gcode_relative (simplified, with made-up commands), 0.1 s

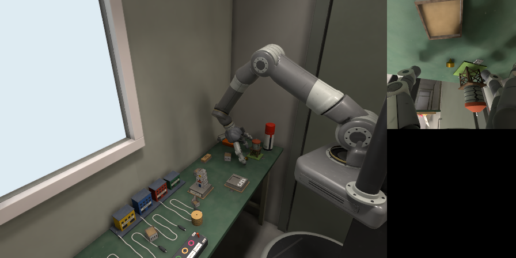R 539 45 714, -34 -37 -87, 68 -73 5, 134, tips 0 -80 176, 30 125 157, 0 78 178, -30 125 157. Camera -240 778 1361, 80 -42 -42, -48 -87 -5

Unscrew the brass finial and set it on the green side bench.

G91 G1 X0.0 Y0.0 Z0.0 A0.0 B0.0 C0.0 S117.0
M100 (thumb) 0.0 1.4 -0.2
M100 (middle) 0.0 -3.3 -0.3
